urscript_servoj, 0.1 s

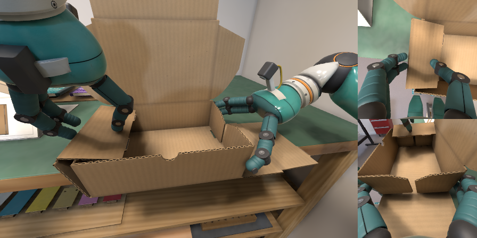R joints 24 29 2 102 -89 90 -153, 414 -136 888, 2 89 -46, 100 -2 0, 126, tips 0 -97 130, 12 81 140, -12 82 141. L joints 86 46 -72 130 -118 99 10, 396 87 938, 40 9 -91, 2 -100 -9, 47, tips 0 36 146, 12 -28 147, -12 -28 147. Torso joints 473. Base. Head -9 30. Camera 197 -15 1050, 85 -14 -50, -16 -99 0
servoj([0.4180, 0.5045, 0.0275, 1.7786, -1.5610, 1.5693, -2.6738]) # right
rq_move(0) # right
set_thumb([0.000, -0.097, 0.130]) # right
set_index([0.012, 0.081, 0.140]) # right
set_middle([-0.012, 0.082, 0.141]) # right
servoj([1.5038, 0.7971, -1.2602, 2.2694, -2.0680, 1.7358, 0.1819]) # left
rq_move(161) # left
set_thumb([0.000, 0.036, 0.146]) # left
set_index([0.012, -0.028, 0.147]) # left
set_middle([-0.012, -0.028, 0.147]) # left
set_torso([0.473])
set_base([0.000, 0.000, 0.0000])
set_head([-0.1653, 0.5225])

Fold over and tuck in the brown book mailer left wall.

servoj([0.4181, 0.5045, 0.0267, 1.7795, -1.5615, 1.5697, -2.6729]) # right
set_thumb([0.000, -0.096, 0.130]) # right
set_index([0.012, 0.080, 0.141]) # right
set_middle([-0.012, 0.081, 0.141]) # right
servoj([1.5299, 0.8602, -1.2328, 2.2786, -2.0179, 1.7547, 0.1357]) # left
rq_move(172) # left
set_thumb([0.000, 0.033, 0.145]) # left
set_index([0.012, -0.025, 0.146]) # left
set_middle([-0.012, -0.025, 0.146]) # left
set_head([-0.1627, 0.5206])
